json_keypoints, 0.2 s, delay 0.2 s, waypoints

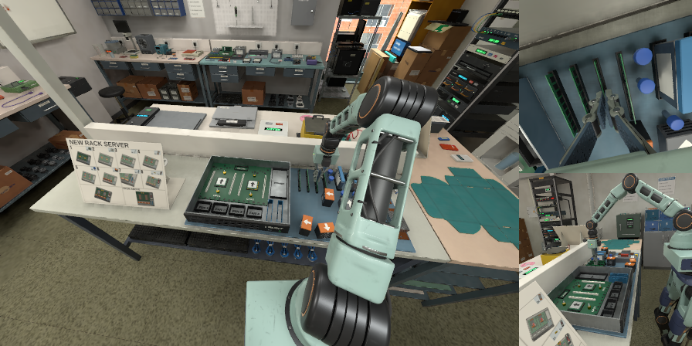R 569 -166 44, -1 0 -100, -15 -99 0, 2. Base. Head -1 47. Camera 0 134 697, 68 -1 -73, -2 -100 0
{"arm": {"points": [569.4, -165.7, 164.1, 570.4, -155.0, 44.0, 567.1, -176.9, 44.1]}, "base": [0.0, 0.0, 0.000], "head": [-0.018, 0.820]}

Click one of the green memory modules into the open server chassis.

{"arm": {"points": [568.2, -165.0, 175.0, 570.2, -155.1, 55.0, 567.3, -175.8, 55.1]}, "base": [-0.1, -0.1, 0.000]}
